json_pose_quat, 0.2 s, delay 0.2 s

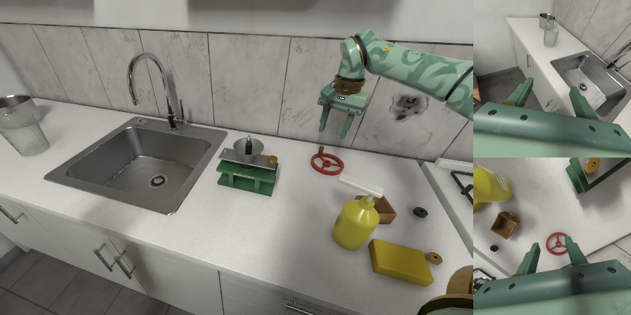R 472 -529 1090, 1 -1 -100, 92 39 1, 50. L 545 286 1170, 86 7 -50, 9 -100 1, 72. Base. Head -28 38. Camera 138 -40 1400, 70 -36 -62, -46 -89 0
{"right": {"position": [0.472, -0.529, 1.090], "rotation": [0.006, 0.553, 0.833, 0.000], "gripper": 0.050}, "left": {"position": [0.545, 0.286, 1.170], "rotation": [0.018, -0.864, -0.040, -0.501], "gripper": 0.072}, "base": [0.000, 0.000, 0.000], "head": [-0.482, 0.665]}

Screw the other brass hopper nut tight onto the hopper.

{"right": {"position": [0.378, -0.545, 1.089], "rotation": [0.003, 0.567, 0.823, 0.000]}}
